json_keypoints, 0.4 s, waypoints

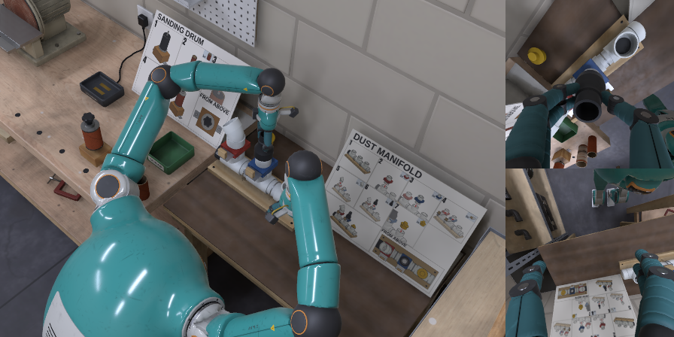R 318 -193 338, 0 0 -100, 0 100 0, 126, tips 0 -75 146, 12 74 147, -12 74 147. L 521 148 224, 2 4 -100, -56 -82 -5, 28, tips 0 23 145, 12 -22 146, -12 -23 147. Base. Camera -270 -711 1478, 43 49 -76, 78 -62 4
{"right": {"points": [317.9, -192.7, 457.9, 318.0, -265.7, 337.8, 318.0, -119.6, 337.9], "thumb": [0.0, -74.9, 145.6], "index": [11.5, 73.6, 146.7], "middle": [-11.5, 73.6, 146.7]}, "left": {"points": [518.2, 142.7, 343.7, 507.3, 128.0, 222.6, 534.6, 168.0, 225.0], "thumb": [0.0, 23.2, 144.8], "index": [11.5, -21.8, 146.2], "middle": [-11.5, -23.0, 146.5]}, "base": [0.0, 0.0, 0.000]}

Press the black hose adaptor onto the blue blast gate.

{"right": {"points": [317.8, -192.5, 457.9, 317.9, -265.5, 337.9, 317.9, -119.4, 337.9]}, "left": {"points": [518.4, 142.8, 317.4, 511.7, 134.2, 196.8, 530.4, 161.7, 198.4], "thumb": [0.0, 0.9, 135.7], "index": [11.5, -4.7, 140.2], "middle": [-11.5, -3.9, 139.5]}}
